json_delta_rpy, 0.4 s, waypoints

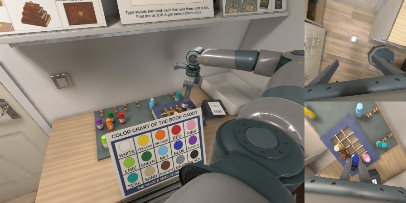R 398 -630 171, 0 0 -100, 35 -94 0, 23. L 435 545 333, 0 0 -100, 0 -100 0, 128. Base. Head -45 42. Camera 112 -60 694, 52 -53 -67, -71 -71 0

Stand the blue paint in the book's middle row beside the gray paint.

{"right": {"position": {"x": 0.1, "y": 0.1, "z": -17.0}, "rotation": {"roll": -0.3, "pitch": -0.4, "yaw": -0.8}, "grip": 0.00}, "left": {"position": {"x": -0.1, "y": 0.4, "z": -0.3}, "rotation": {"roll": 0.0, "pitch": -0.1, "yaw": 0.0}}, "base": {"forward": -0.2, "left": -0.2, "turn_left": 0.0}, "head": {"pan": 0.6, "tilt": 0.0}}
